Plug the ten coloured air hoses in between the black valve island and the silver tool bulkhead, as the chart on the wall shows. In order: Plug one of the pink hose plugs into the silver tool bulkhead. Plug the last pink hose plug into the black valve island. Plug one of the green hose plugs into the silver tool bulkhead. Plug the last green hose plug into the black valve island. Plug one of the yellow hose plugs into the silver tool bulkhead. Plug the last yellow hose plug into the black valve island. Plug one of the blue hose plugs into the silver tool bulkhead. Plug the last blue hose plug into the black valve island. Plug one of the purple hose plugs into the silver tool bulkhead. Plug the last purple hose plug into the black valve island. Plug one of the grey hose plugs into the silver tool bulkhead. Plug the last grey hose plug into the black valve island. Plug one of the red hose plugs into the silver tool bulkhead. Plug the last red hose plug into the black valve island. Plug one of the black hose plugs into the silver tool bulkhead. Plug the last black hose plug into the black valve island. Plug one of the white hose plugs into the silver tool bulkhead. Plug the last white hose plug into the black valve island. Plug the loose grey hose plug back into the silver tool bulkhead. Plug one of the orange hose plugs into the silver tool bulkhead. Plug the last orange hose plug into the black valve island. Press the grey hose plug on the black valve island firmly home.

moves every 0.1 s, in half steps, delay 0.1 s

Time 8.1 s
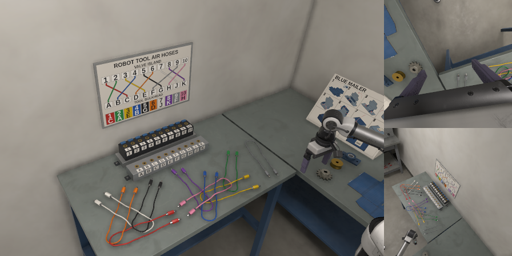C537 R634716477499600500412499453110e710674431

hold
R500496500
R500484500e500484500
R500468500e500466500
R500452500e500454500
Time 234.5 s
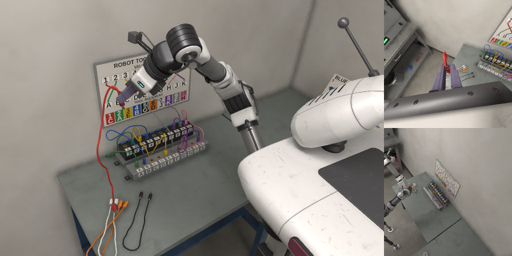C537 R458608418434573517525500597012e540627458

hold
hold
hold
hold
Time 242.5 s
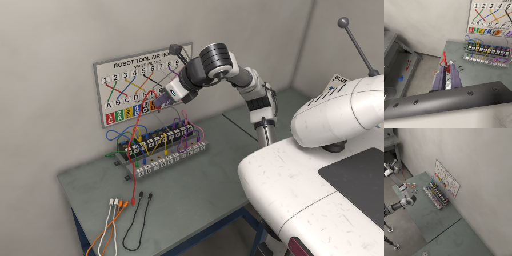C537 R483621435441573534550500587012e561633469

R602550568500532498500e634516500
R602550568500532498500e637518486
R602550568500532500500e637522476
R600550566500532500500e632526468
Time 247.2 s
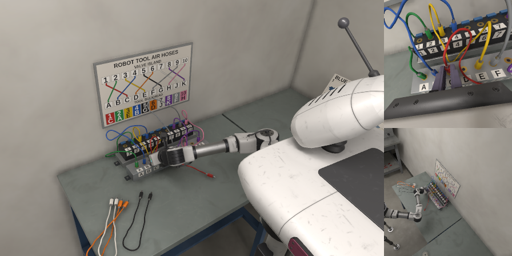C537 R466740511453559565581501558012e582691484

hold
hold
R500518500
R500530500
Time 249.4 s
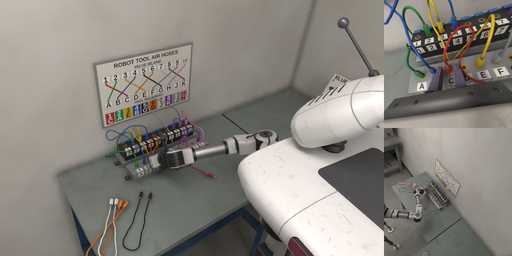C537 R465743510453560565581501558024e582693484

R509486489500500498500
R521468477498498496500
R536446466492496492500e532450498
R550434463485492487500
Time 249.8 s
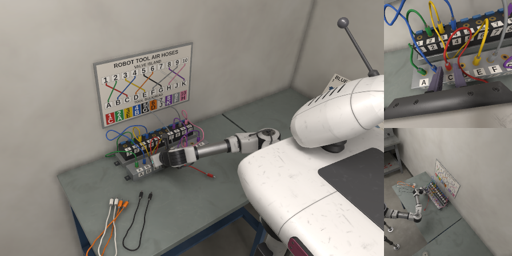C537 R468738507453561564581500559024e584690484

R566438470477488481500
R579454478468484474500
R589478487462480468500
R598502492460478462500
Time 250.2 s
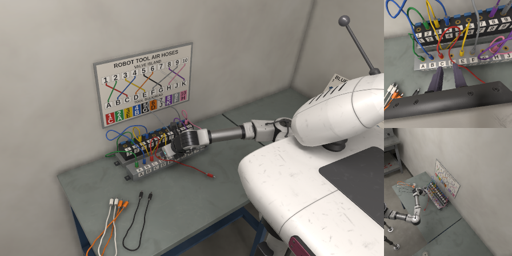C537 R483727502459578547575499567024e596676482

R602518498460478460500
R604526498460478458500
R606532498461478456500
R606538498463476454500
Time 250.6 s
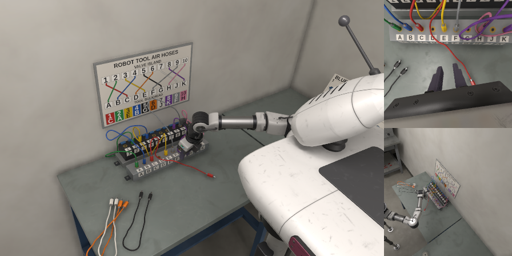C537 R504730501479596518563499578024e605668477

R602540500465478454500e494504502
R596538501469480456500
R576532500476484463500
R554522501484488473500
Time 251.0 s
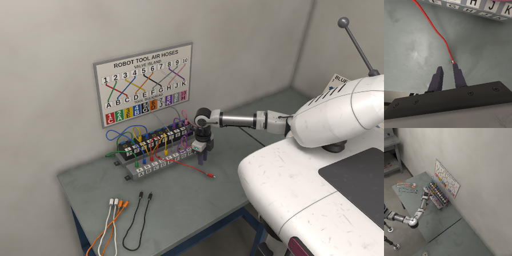C537 R525738501509599495550500587024e605668477

R530512500
R510504499498498494500
R502500500
hold
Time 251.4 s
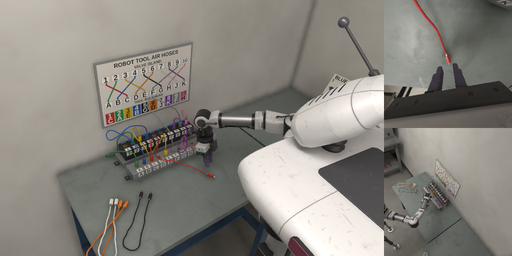C537 R530740501519598491546500589024e604668478

R500502500500500498500
R502514498493498488500
R506526498487496477500
R508540496482494463500
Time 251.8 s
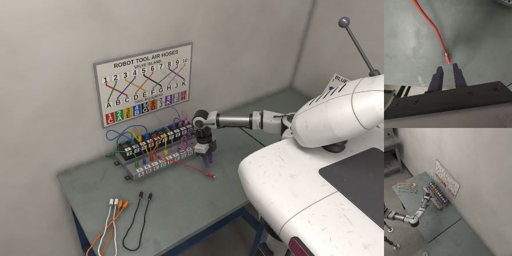C537 R530742501524596488545500589024e602668479

R508548496480492457500e403514526
R506548496482494463500e407508519
R504542498486496473500e433514512
R504534498493498484500e458520508
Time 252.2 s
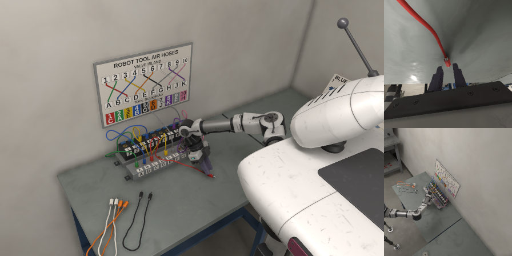C537 R532752500550584477541500591024e584671483

R502528498498500492500
R500516500
hold
hold
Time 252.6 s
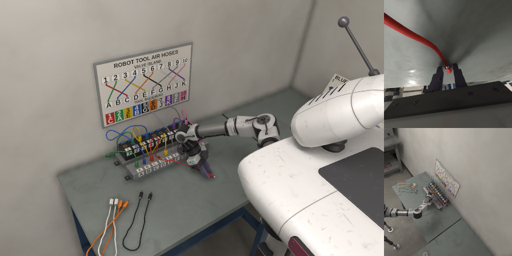C537 R532756500554580476541500591024e578674484

hold
R500500500500500500476
hold
hold
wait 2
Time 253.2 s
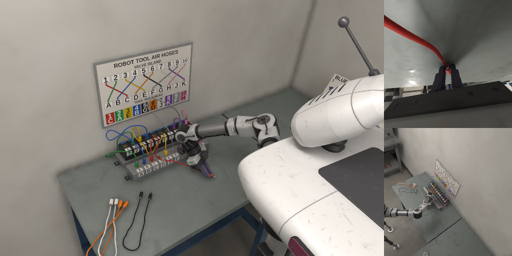C537 R532756500554580476541500591013e578674484

hold
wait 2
R500476500502502504500e504468496
R498450500504504508500e510442491
R490422503509508516500e527428484
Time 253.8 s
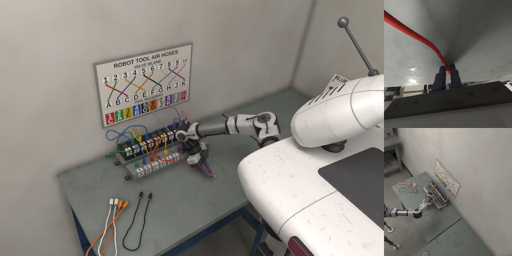C537 R532753500553582476542500591012e579672484

R476410503511510525500
R448410509516512533500e539456484
R425416512520514537500e525472489
R405424515522516537500
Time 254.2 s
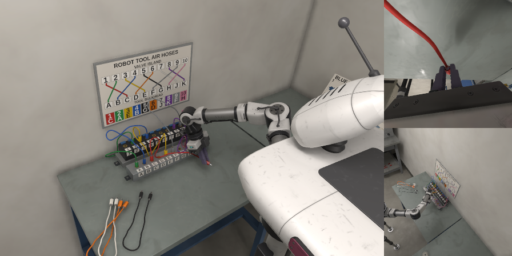C537 R524735501534592481549500587012e586659481

R395430518524514537500
R389432520526514539500
R387432520526514539500
R387436520528514538500e476492501
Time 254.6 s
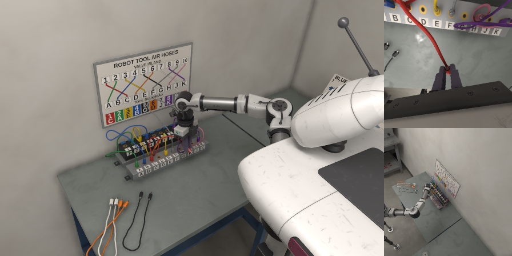C537 R502720505506600496558499581012e585654479

R385442521530514536500
R381454523532514538500e468512508
R375462523534514538500e461520510
R373472523536516538500e452512507
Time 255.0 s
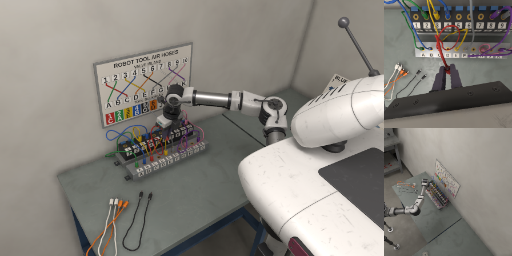C537 R478709509481597517566500575012e579653479

R371476523538516538500e442500501
R373480525540516538500
R379486527540516536500
R394508532538514530500
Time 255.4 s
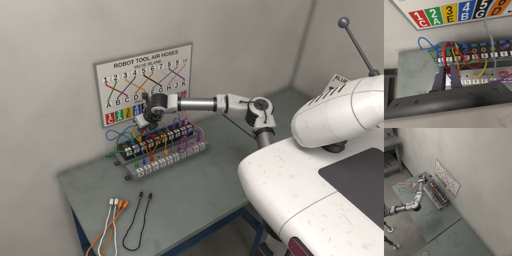C537 R451704513461580545575500566012e567654480

R414534537534514526500
R442558537525510519500
R466570530517506513500
R485572521510504507500
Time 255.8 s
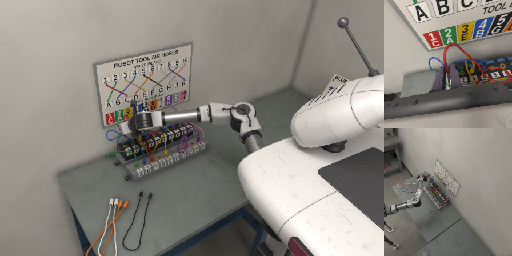C537 R435712520454563563580500560012e553660480

R495566510e484530503
R498550504e486510499
R500534502502500500500
R500518500
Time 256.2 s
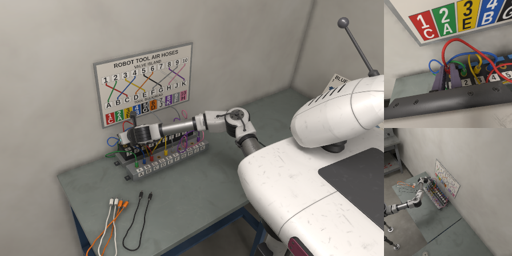C537 R434723522453559565581500558012e550667480

hold
hold
hold
R509500512
R515502521
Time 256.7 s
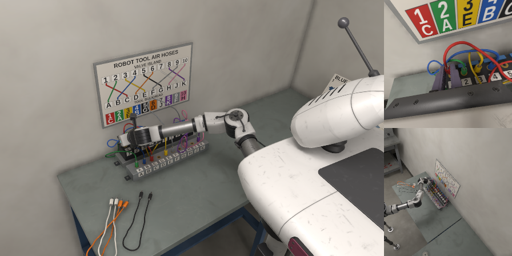C537 R434725522453559566581500558012e549668480

R513508517
R504516508
R500520502
R500518498
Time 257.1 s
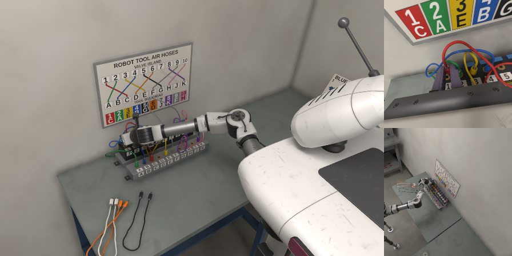C537 R436726525453559566581500558012e551669481

R496510492
R489504489
R485500485
R487500485
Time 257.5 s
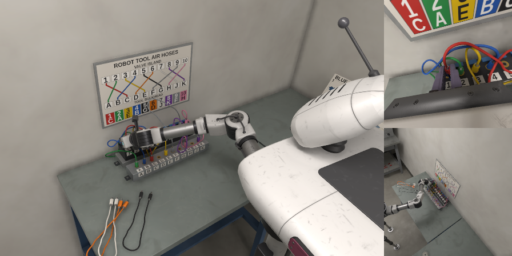C537 R435729524453559566581500558012e550670481

R496500492
R502500502
R504500506
R500502502
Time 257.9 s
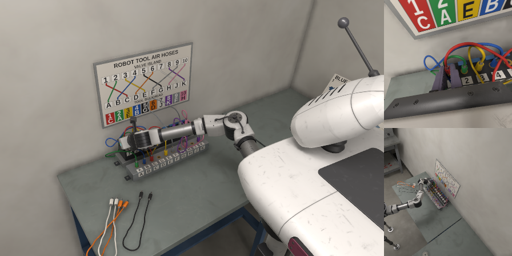C537 R434729522453559566581500558012e549671481

R500512500
R500520500
R500518500
hold
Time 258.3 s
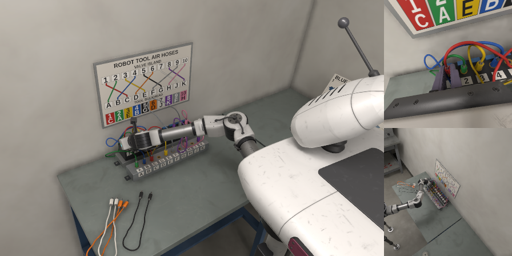C537 R434730523453559566581500558012e549672481

hold
hold
R500522500
R500532500
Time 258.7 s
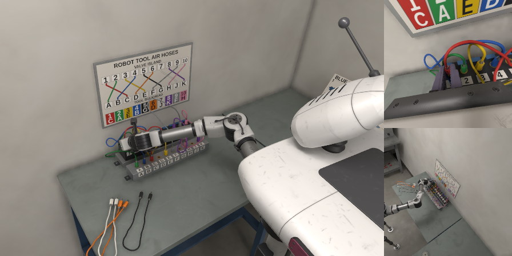C537 R434731523452558566581500558012e549672481

R500536500e496514500
R500542500e496514500
R500538500e494508498
Re496512500
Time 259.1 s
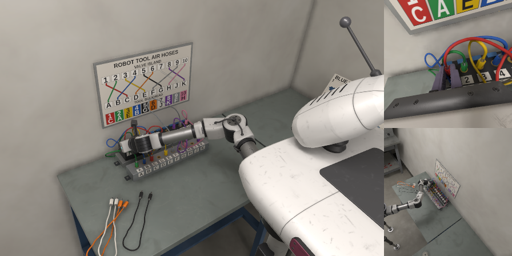C537 R434733523452557567581500558012e548674481

hold
hold
R500516500
R500500500
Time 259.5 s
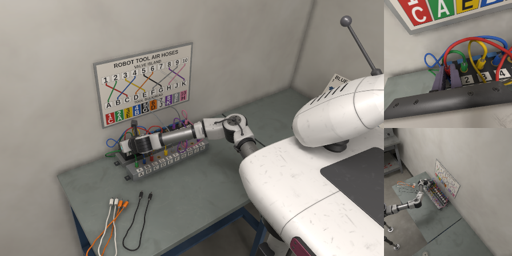C537 R434733523452556567581500558012e548674481

R500496500
hold
hold
R502498498500500500512
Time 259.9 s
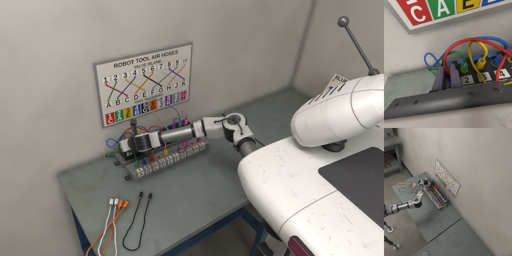C537 R433733523453559566581500558012e548673481

R502500500
hold
hold
hold
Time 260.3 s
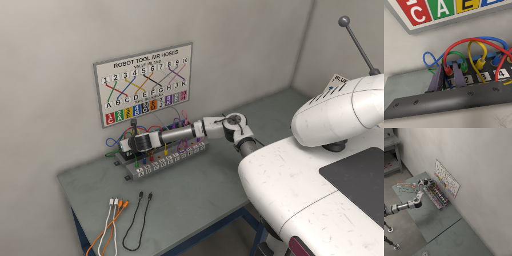C537 R434733523453559566581500558024e549673481

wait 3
R507486486
R518468469498496498500e524466501
R531444450494488496500e544442500
R541428438490482493500
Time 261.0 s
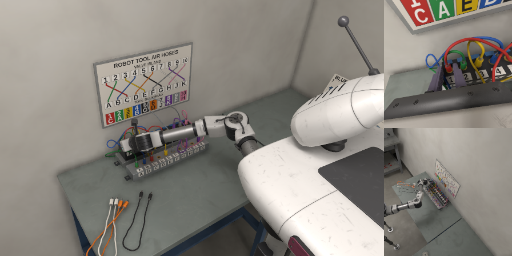C537 R435730520452559565581500559024e551670481

R546422427485474487500
R546430421483466483500e572444494
R546454419483456479500e572474498
R544480419483450477500e564494500
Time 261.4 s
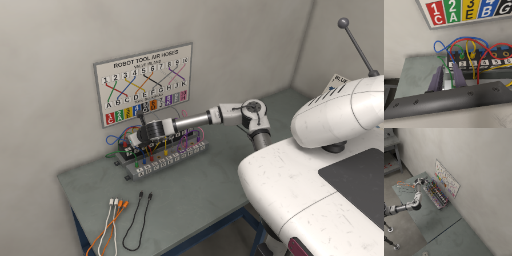C537 R445715505447569550569500573024e564656480

R540502422485446477500
R538516422487442477500
R538524424489440475500
R534526430492440472500
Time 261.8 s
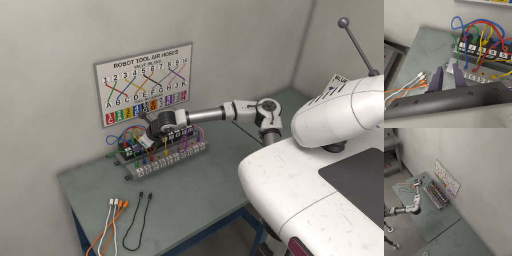C537 R454713489446581522537499593024e575656481

R523526443494440472500
R510526459496440472500
R499526476500440472500
R493526486504440472500
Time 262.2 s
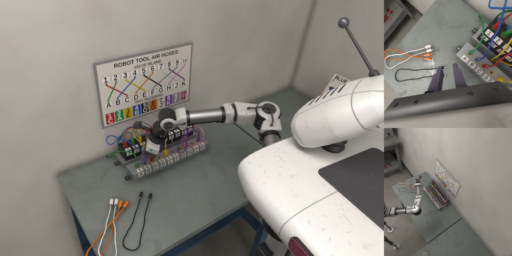C537 R459718477458591498495499600024e574660482

R491526490507440474500
R490524493509440475500
R489524491513442475500
R491526490517442477500
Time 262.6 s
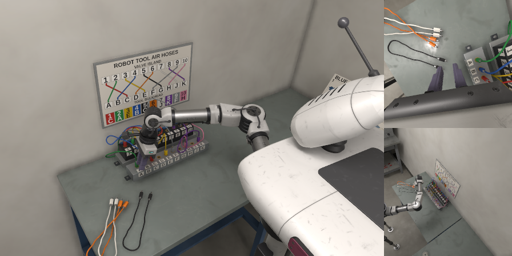C537 R457724475479597489452500588024e560663482

R495530486519442479500
R499532482519442483500
R503536474521442485500
R504538472523442487500
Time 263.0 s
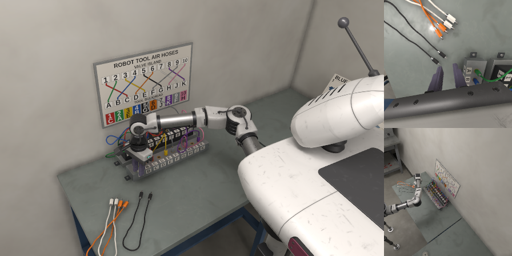C537 R456730472497600497420499560024e548664479

R504538470523444489500
R504534472522448491500
R505528478518458495500
R503520486514470497500
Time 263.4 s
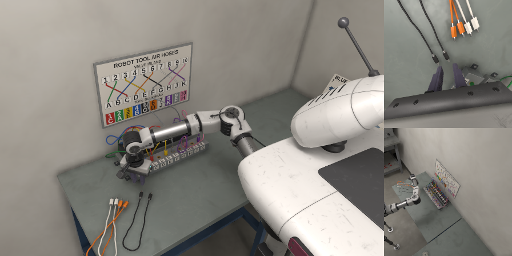C537 R457738465503599514403500523024e542663477

R504510492508484498500
hold
R500500500
hold
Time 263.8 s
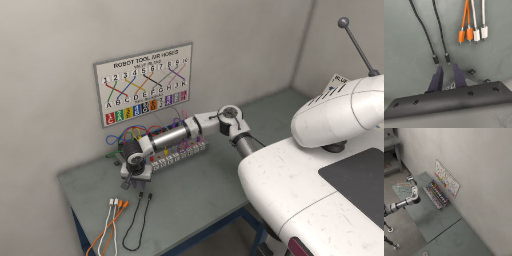C537 R458740463502598521400500509024e541662477

R500502500502500500500
R500512502514500499500
R500524506530498498500
R500538508546498495500
R500544508554498495500
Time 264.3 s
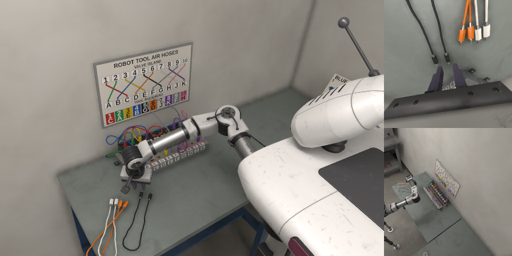C537 R458743464503595531400500509024e538661475

R502546506548498495500
R502544506536498498500
R500538502522498499500
R500528500510500499500
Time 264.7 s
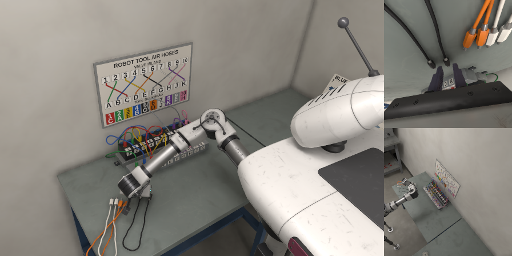C537 R458752466504580560400500507024e526662469

R500514500504500500500
hold
hold
hold
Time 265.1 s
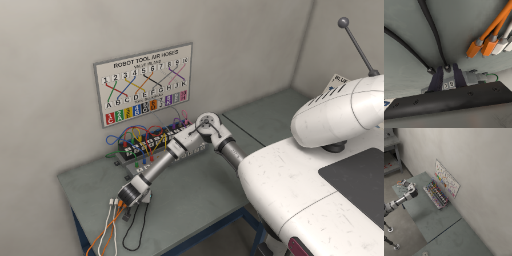C537 R458756466504576564400500507024e523665468

R500500500500500500476
R502500502
hold
hold
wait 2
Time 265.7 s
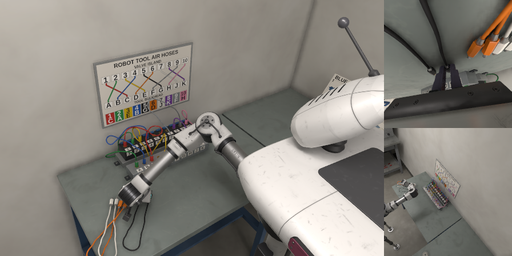C537 R459756466504576564400500507012e523664468

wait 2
R500480500496504500500
R500456500492508500500
R504430506484520503500
R509420512476534505500
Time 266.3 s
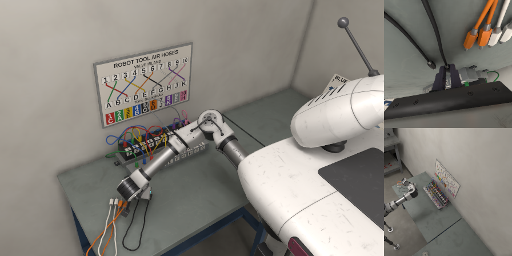C537 R459750466507579561401500511012e525662468

R517428525470544508500
R526444537469550510500
R535460546469554514500
R539468552469556518500
